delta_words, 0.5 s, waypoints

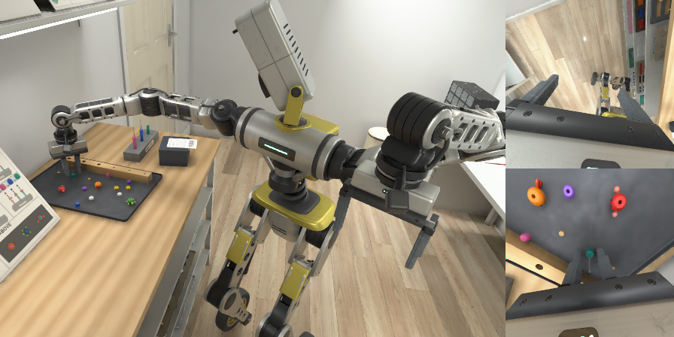R -569 713 1055, 0 100 0, -78 0 -63, 27. L 231 368 418, 0 100 0, -81 0 58, 110. Base. Camera 742, 5 52 85, 99 -10 0

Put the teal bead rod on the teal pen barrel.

R right 1 down 12 B500500500
